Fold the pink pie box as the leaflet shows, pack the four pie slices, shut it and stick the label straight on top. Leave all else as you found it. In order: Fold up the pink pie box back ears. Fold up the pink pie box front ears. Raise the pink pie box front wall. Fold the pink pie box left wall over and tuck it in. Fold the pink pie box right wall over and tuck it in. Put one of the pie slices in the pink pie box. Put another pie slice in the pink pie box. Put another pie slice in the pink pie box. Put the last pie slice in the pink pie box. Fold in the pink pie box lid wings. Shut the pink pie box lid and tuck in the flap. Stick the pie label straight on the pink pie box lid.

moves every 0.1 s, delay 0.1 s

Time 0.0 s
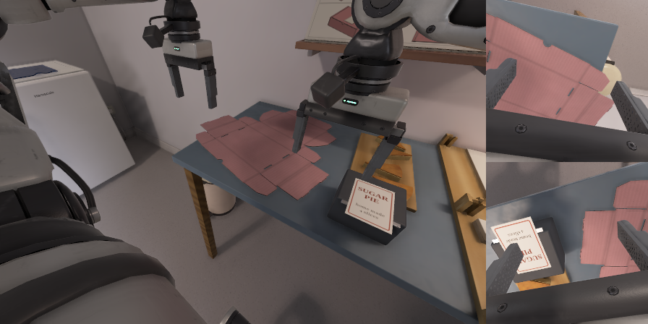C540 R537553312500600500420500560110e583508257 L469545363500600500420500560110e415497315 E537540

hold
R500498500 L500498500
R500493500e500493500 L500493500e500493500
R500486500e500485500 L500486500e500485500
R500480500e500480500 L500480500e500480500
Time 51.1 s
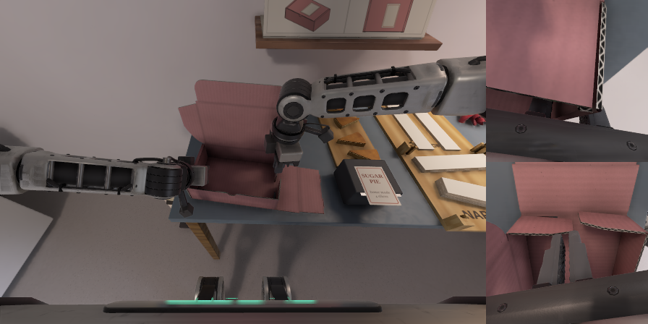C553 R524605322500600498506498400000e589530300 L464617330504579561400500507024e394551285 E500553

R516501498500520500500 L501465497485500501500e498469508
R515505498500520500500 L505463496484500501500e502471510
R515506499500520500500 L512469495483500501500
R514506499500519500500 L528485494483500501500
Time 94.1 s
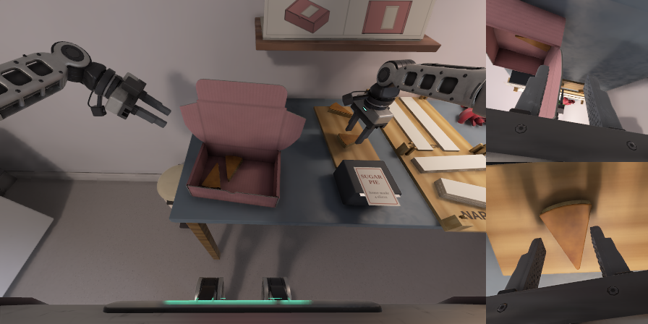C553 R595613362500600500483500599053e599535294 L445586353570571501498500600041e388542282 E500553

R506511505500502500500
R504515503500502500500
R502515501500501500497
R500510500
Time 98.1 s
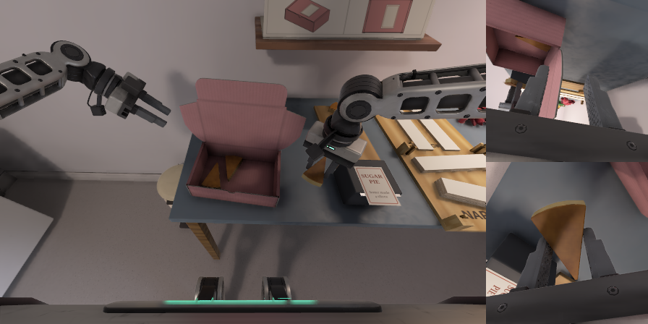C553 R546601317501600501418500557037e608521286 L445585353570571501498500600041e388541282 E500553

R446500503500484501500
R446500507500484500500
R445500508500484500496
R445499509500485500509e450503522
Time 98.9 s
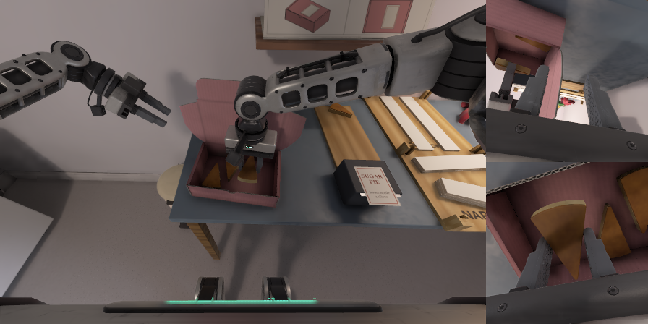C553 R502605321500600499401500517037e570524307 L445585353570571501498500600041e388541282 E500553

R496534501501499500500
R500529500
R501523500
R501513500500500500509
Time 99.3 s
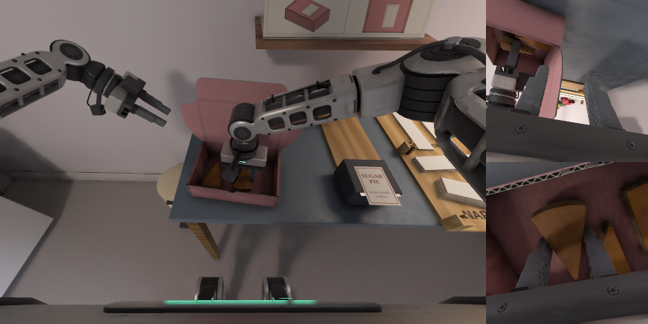C553 R500619322500600500401500515037e564533308 L445585353570571501498500600041e388541282 E500553

R500504500500500500509
R500500500500500500509
hold
R500500500500500500516
hold
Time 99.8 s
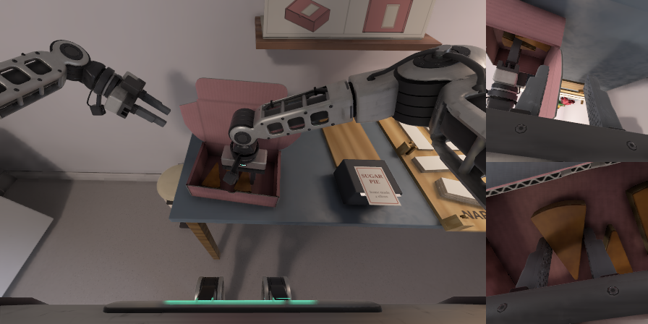C553 R500621322500600500401500515038e564535308 L445585353570571501498500600041e388541282 E500553

R500498500
R500485500
R501470501501500500500e507480500
R504457501504501499500e509469499 Le500498500
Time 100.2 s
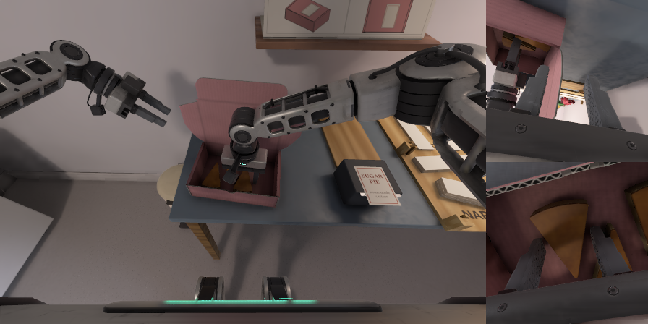C553 R500618322500600500401500515054e564534308 L445585353570571501498500600041e388541282 E500553

R509453502507501499500e514466497
R527466502508501498500e526472493
R546482502508501498500
R555493501508501498500
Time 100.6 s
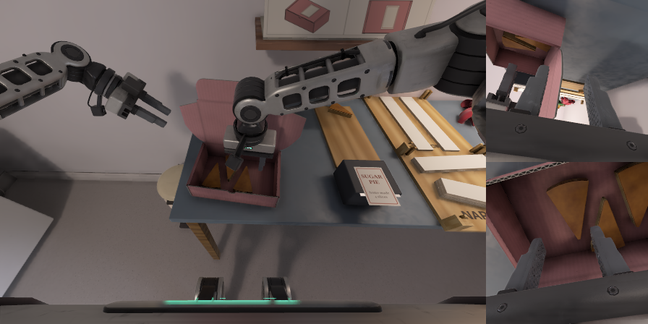C553 R506602323502600509401500516054e572521306 L445586353570571501498500600041e388541282 E500553

R556495501508501498500
R556496501508501498500e546492475
R556496502508501498500e547492470
R556496502508501498500e545497466
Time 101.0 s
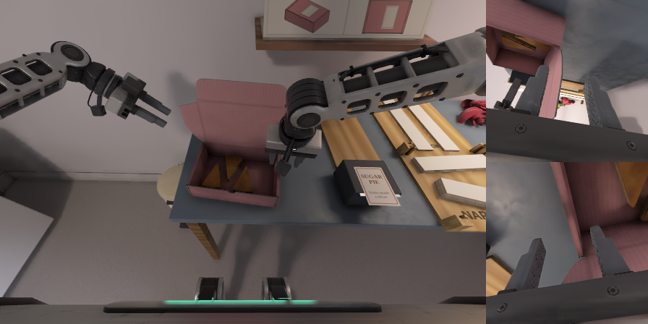C553 R530599323504598521402501518054e593517297 L445586353570571501498500600041e388541282 E500553

R556496503508501498500e543501462
R554497510508501498500
R552499518508501498500e534514462
R547502529509501498500
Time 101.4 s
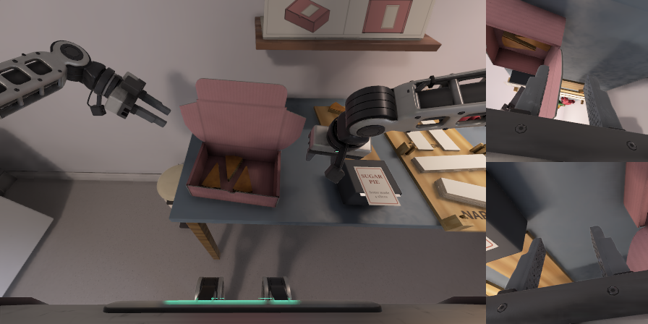C553 R554597325507594533402500519054e611517281 L445585353570571501498500600041e388541282 E500553

R541504538509501497500
R534505545509501497500
R528507549508501498500
R526507551508501499500
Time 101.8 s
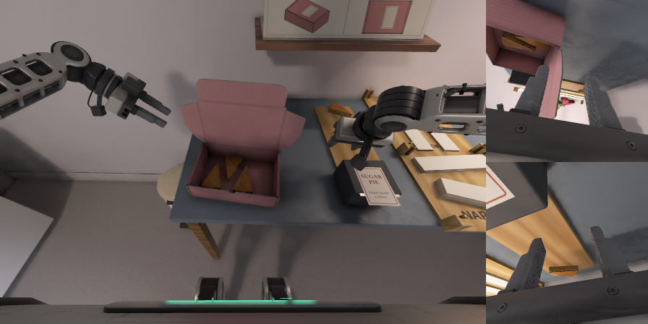C553 R572599341510589545402501520054e618523273 L445586353570571501498500600041e388541282 E500553

R525507552509501499500e490504515
R524507552509501498500e488504517
R524506551508501498500e485507520
R524507551508501499500e483509521
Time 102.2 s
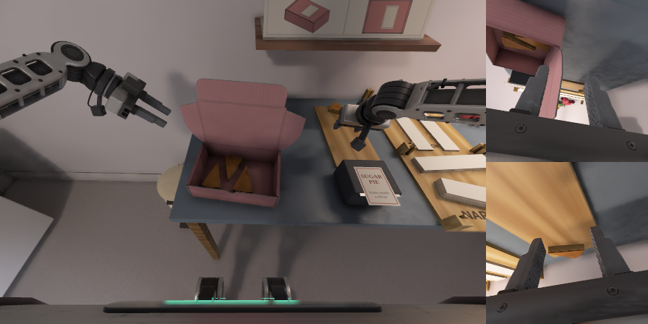C553 R583602363513582555402501522054e614525279 L445586353570571501498500600041e388541282 E500553

R524507551508501499500
R522507550508501499500
R520509547508501499500
R514515539
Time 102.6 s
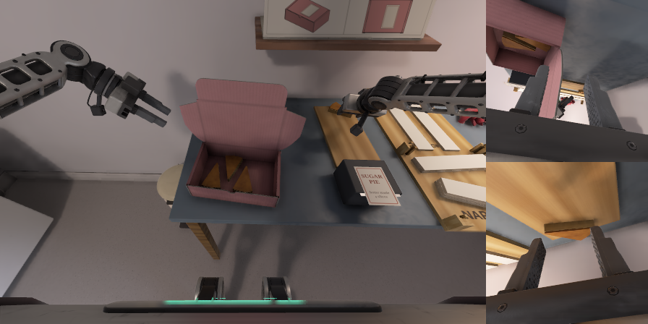C553 R594605384516575564403500523054e606530288 L445585353570571501498500600041e388541282 E500553

R508518529503500500500
R502512516
R499504506
hold
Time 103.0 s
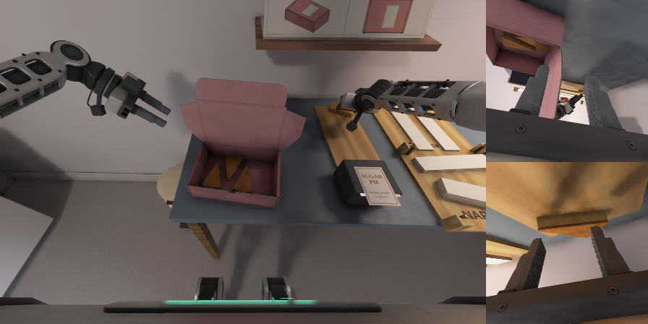C553 R600611397516572568403500523054e596538295 L445585353570571501498500600041e388541282 E500553

hold
hold
hold
R499501500
hold
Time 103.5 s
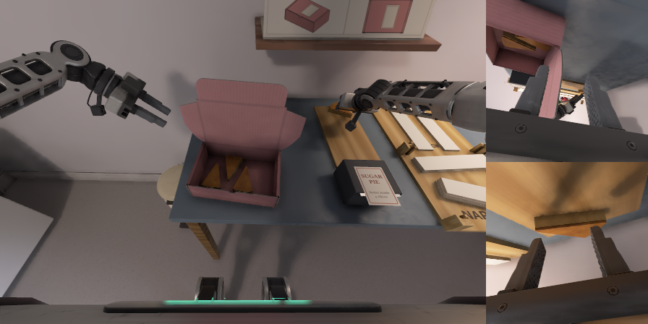C553 R599611397516572568403500523054e596539296 L445585353570571501498500600041e388541282 E500553

hold
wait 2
B502500500
B504500500
B506500500
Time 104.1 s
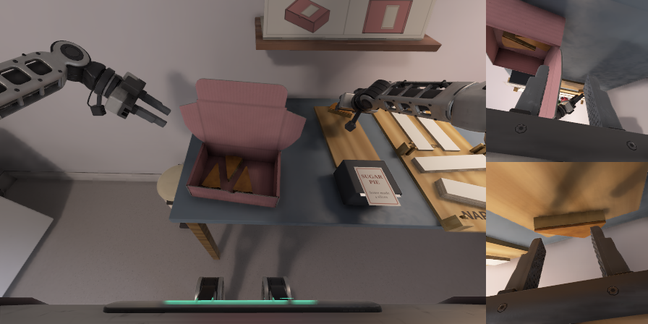C553 R599611397516572568403500523054e595539296 L445585353570571501498500600041e388541282 E500553

B507500500
B508500500
B509500500
B510500500
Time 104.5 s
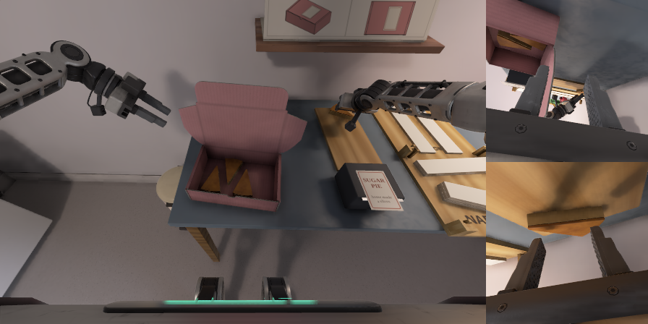C553 R599611397516572568403500523054e596539295 L445585353570571501498500600041e388541282 E500553

B510500500
B510500500
B509500500
B508500500
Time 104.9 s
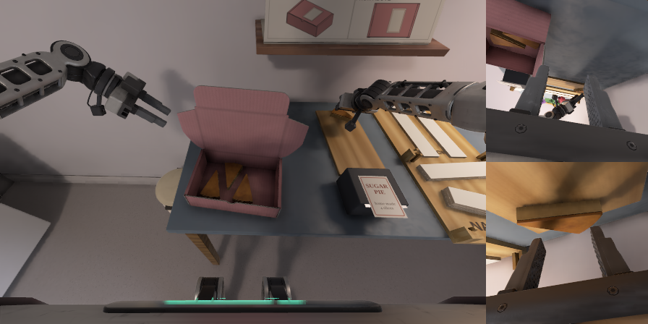C553 R599611397516572568403500523054e595539295 L445585353570571501498500600041e388541282 E500553

B506500500
B504500500
hold
R500500500
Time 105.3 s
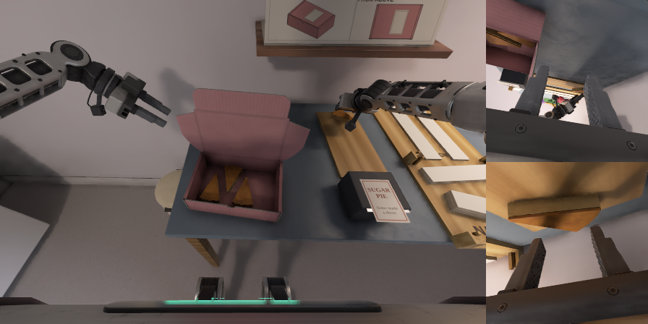C553 R599611397516572568403500523054e595539296 L445585353570571501498500600041e388541282 E500553

hold
hold
hold
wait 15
R499501508501501500486
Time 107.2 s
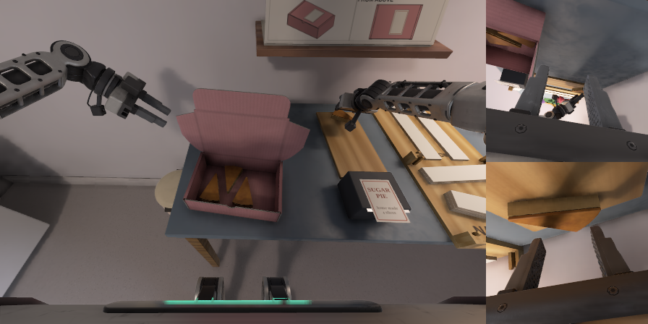C553 R599611397516572568403500523054e595539296 L445585353570571501498500600041e388541282 E500553

R499503516503502499500
R498504520503502499500
R499503518503502499500
R500505511502502499500
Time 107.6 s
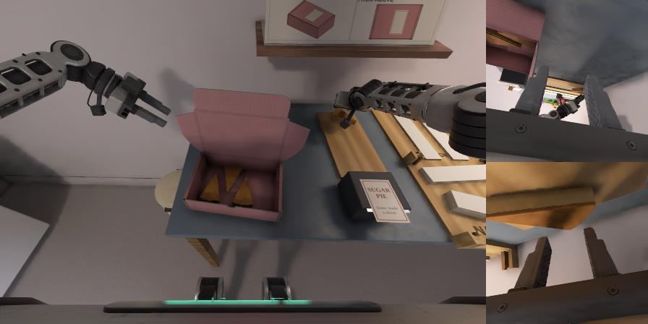C553 R598612404518569570403500526040e589543299 L445585353570571501498500600041e388541282 E500553

R500508503
R500509500
R500508499
R498504492
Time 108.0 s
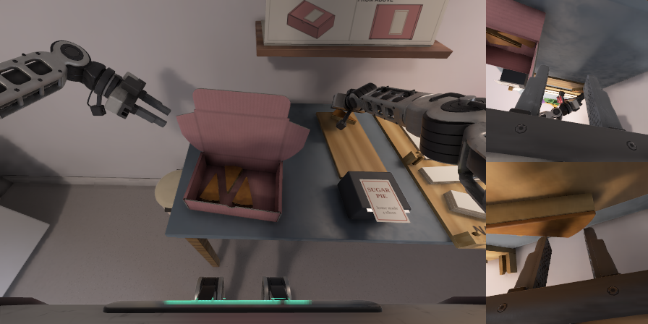C553 R598616405520568570404500527040e582549301 L445585353570571501498500600041e388541282 E500553

R498502481498500500500
R500502474497500501500
R498502472
R497501472498500501500
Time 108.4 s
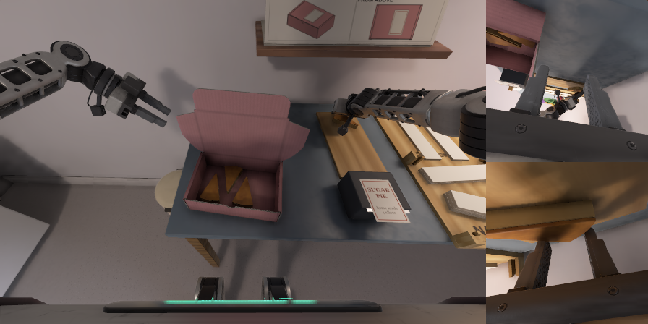C553 R598616397520570569404500527040e591543298 L445585353570571501498500600041e388541282 E500553

R497501472497500501500
R498501472497500501500
R497501473497500501500
R497501472495500502500
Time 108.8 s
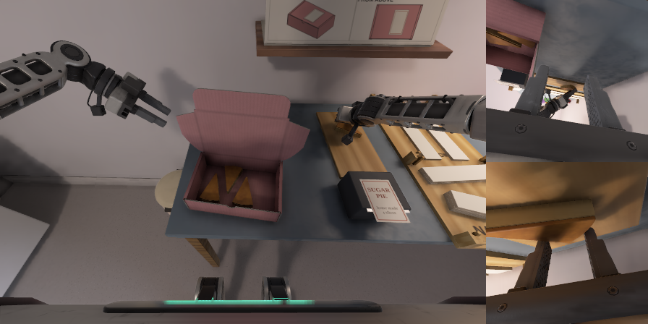C553 R597616385519572566404500527040e602538291 L445585353570571501498500600041e388541282 E500553

R497501472493500502500
R498501472491500502500e512489489
R498501471491500502500e510487491
R498501471491500503500
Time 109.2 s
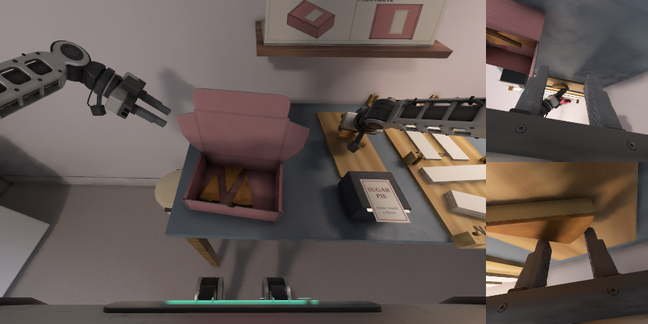C553 R595616373517580558404500527040e609534285 L445585353570571501498500600041e388541282 E500553

R497501472491500503500
R499493482492500502500
R501483496493500502500
R501483504495500502500
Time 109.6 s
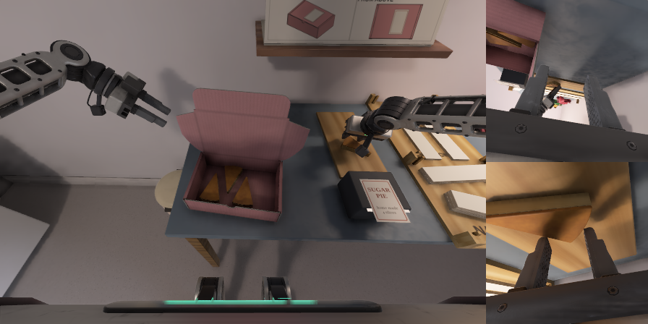C553 R595614363514587548404500527040e613530281 L445585353570571501498500600041e388541282 E500553

R500492503
hold
hold
hold
R500501497497493499514
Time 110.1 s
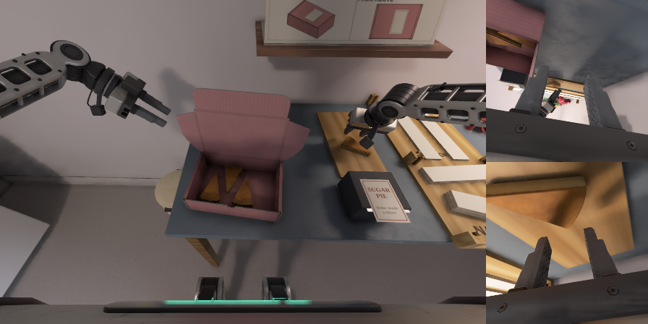C553 R595611364512588545404500527040e613528281 L445585353570571501498500600041e388541282 E500553

R501501494493486498500
R502501493492483498500
R501501493492483498500
R501501493491483497500
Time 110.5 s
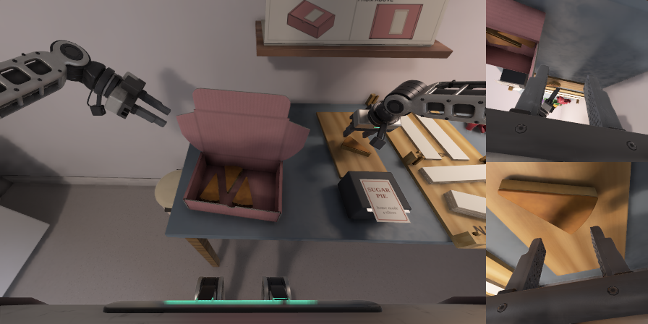C553 R595612362506592539400504507054e613528280 L445585353570571501498500600041e388541282 E500553

R501501493491483497500
R501501493492483498500
R502501492492483498500e498500502
R502501492492483498500e497498503
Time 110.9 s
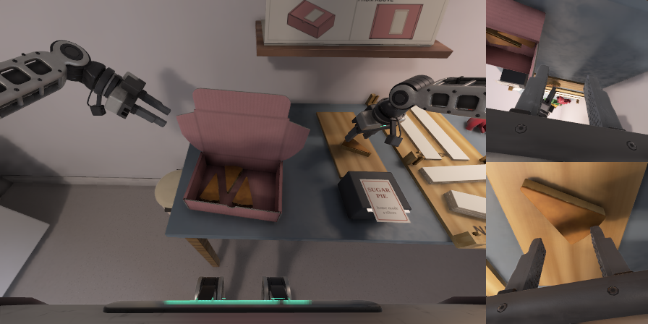C553 R596612359501596528402507482054e613528281 L445585353570571501498500600041e388541282 E500553

R501501493492483498500
R502501493491483498500
R502501493491483498500
R502501492492483498500
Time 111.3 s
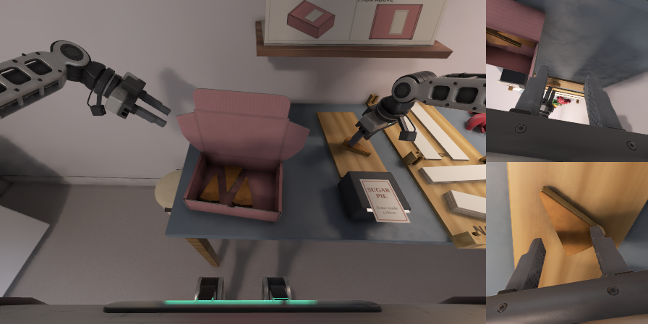C553 R596612355498599515410505457054e612528282 L445585353570571501498500600041e388541282 E500553

R502501492492483497500
R502500492492483497500
R502500493492484498500
R502500496495490499500
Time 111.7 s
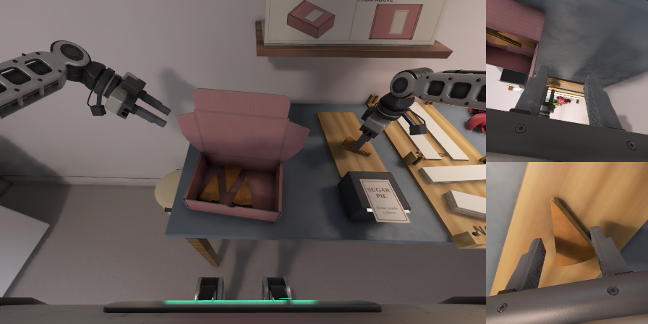C553 R597613352500600503424502435054e609529285 L445585353570571501498500600041e388541282 E500553

hold
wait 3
R501500500
hold
hold
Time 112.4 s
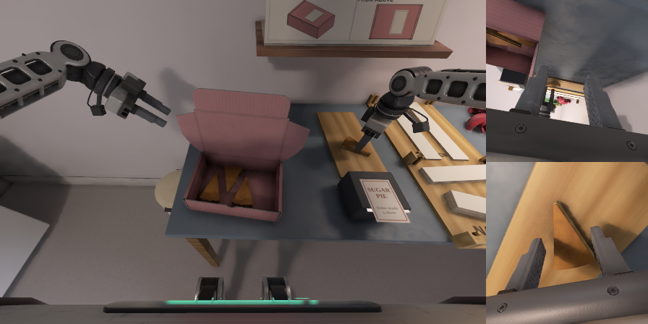C553 R598613351500600500428500431054e608530286 L445585353570571501498500600041e388541282 E500553

hold
R499506503500498500497
R497512506500497500496
R497515505
R499515502500499500497
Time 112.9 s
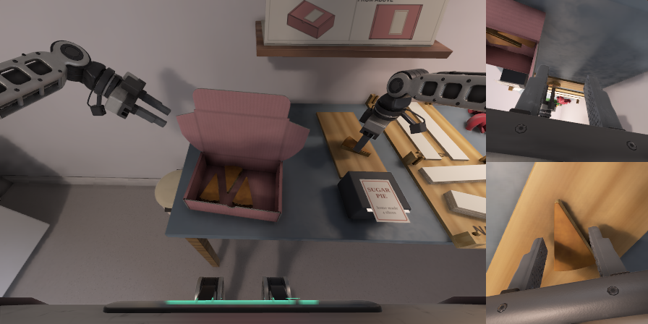C553 R597615353500600500430500429050e607531287 L445585353570571501498500600041e388541282 E500553

R500510500e497502502
R500504500500500500497
hold
R500499500500500500497
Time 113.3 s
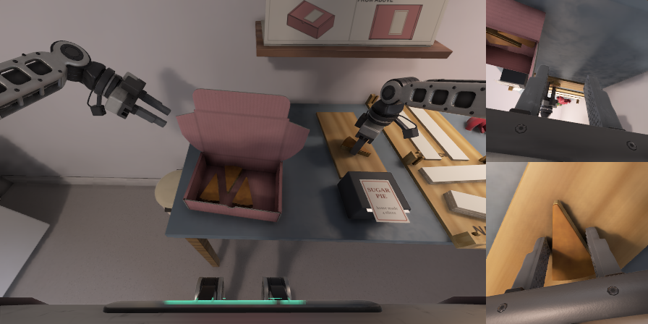C553 R597620353500600500430500428044e605533289 L445585353570571501498500600041e388541282 E500553

hold
R500500500501500500497
hold
R500500500500500500500
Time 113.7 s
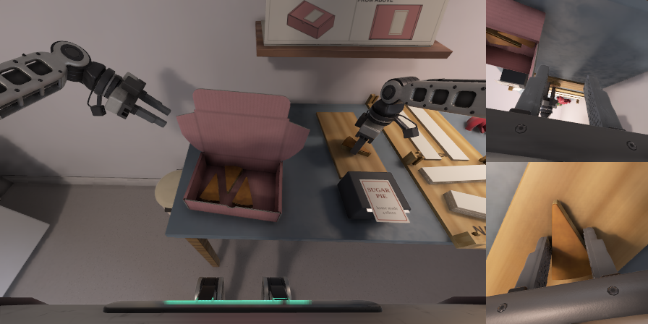C553 R597619353500600500430500428039e606533288 L445586353570571501498500600041e388541282 E500553

hold
hold
hold
R499487500
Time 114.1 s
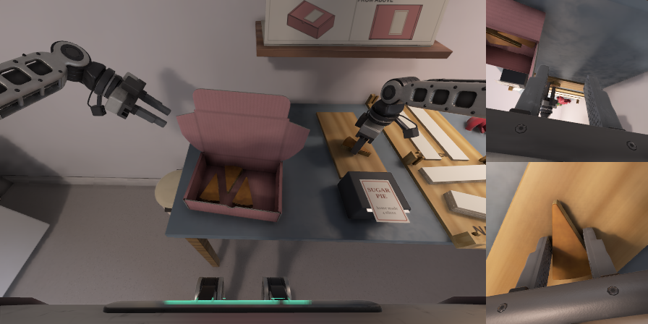C553 R597619353500600500430500428038e606533288 L445586353570571501498500600041e388541282 E500553

R497473499500501500500
R490463492500506500500
R482463482500511500500
R478472468500513500500e518478478
